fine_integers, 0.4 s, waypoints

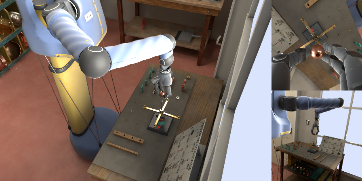R 677 -254 319, -3 2 -100, -73 68 4, 27, tips 0 -26 177, 15 24 178, -15 23 178. Base. Camera 887 -1278 1413, -24 65 -72, 95 32 -3
67725,-25408,31876,12494,-28586,-475,2660,0,-2561,17655,1517,2395,17770,-1517,2301,17774,0,0,0

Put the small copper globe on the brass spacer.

68188,-25460,30075,12505,-28626,-437,1137,0,-1661,17355,1517,1696,17570,-1517,1601,17573,3,4,1
